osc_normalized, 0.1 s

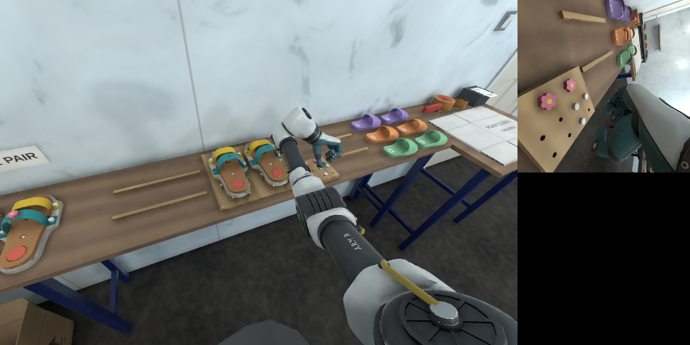R 476 -572 58, -54 -8 -84, 15 -99 0, 13, tips 18 27 106, 18 67 108, 6 44 74, -10 40 66, -21 39 60. Base. Head -30 40. Camera 113 -47 583, 60 -38 -71, -49 -87 5

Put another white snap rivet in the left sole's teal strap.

[-0.003, -0.011, -0.063, 0.000, 0.000, 0.000, 0.72, 0.000, 0.000, 0.000, 0.000, 0.000, 0.000, 0.000, 0.000, 0.000, 0.000, 0.000, 0.000, 0.000, 0.000, 0.000, 0.000, 0.000, 0.000, 0.000, 0.000]
